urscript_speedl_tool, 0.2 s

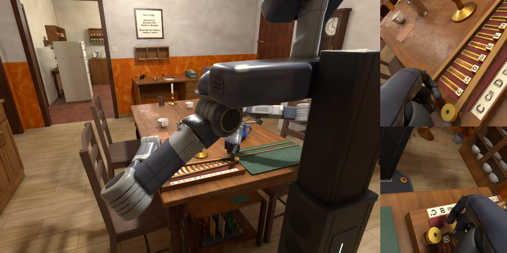R 224 540 968, 0 100 0, -46 0 -89, 30, tips 16 16 108, 16 77 108, 7 44 75, -10 40 66, -22 39 60. L -126 552 819, 0 100 1, -5 1 -100, 22, tips 16 -21 106, 17 -73 107, 6 -44 74, -10 -40 65, -21 -39 59. Base. Camera 1375, -1 36 93, 100 1 0

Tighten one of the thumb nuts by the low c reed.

speedl(in_tool([0.018, 0.018, 0.029, 0.00, 0.00, -1.06]), a=5) # right
rq_move(188) # right
set_thumb([0.003, 0.008, -0.002]) # right
set_index([0.003, -0.010, 0.000]) # right
set_middle([0.000, 0.000, 0.000]) # right
set_ring([0.000, 0.000, 0.000]) # right
set_little([0.000, 0.000, 0.000]) # right
speedl(in_tool([-0.001, 0.002, -0.001, 0.00, 0.00, 0.00]), a=5) # left
rq_move(203) # left
set_thumb([0.002, -0.006, 0.003]) # left
set_index([0.001, 0.010, 0.004]) # left
set_middle([0.000, 0.000, 0.000]) # left
set_ring([0.000, 0.000, 0.000]) # left
set_little([0.000, 0.000, 0.000]) # left
set_base([0.000, 0.000, 0.00])
